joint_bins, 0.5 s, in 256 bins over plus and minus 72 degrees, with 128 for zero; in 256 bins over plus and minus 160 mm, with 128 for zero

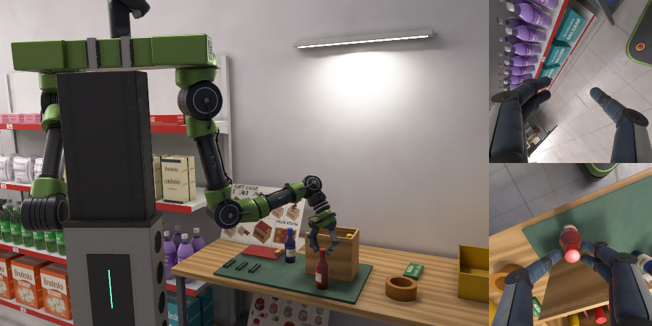R joints 60 5 99 -34 -88 -116, 244 -623 923, 2 5 -100, 61 79 5, 28, tips 0 -22 145, 12 24 146, -12 23 146. L joints 9 -43 142 0 -106 0, 256 247 968, 54 8 -84, -83 -12 -55, 59, tips 0 39 145, 12 -38 146, -12 -38 146. Torso joints 736. Base. Camera -1181 -481 1487, 98 10 -16, 9 -100 -3

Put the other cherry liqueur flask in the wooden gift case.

128 128 128 128 128 128 0 128 138 124 128 120 125 128 120 125 128 128 128 128 128 128 121 128 128 128 128 128 128 128 128 128 128 128 128 128
